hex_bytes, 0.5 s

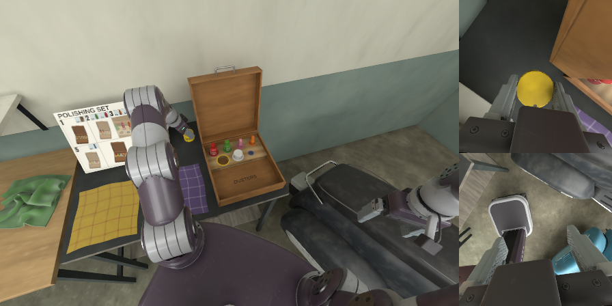R 404 498 138, 0 100 0, 93 0 -36, 94. L -210 693 635, 26 93 27, 71 1 -70, 53. Base. Head 21 54. Camera 801, 0 81 59, 100 0 0

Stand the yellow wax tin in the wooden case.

80480480280080080000082FA4A5B29877D83FF8AF800800800800800
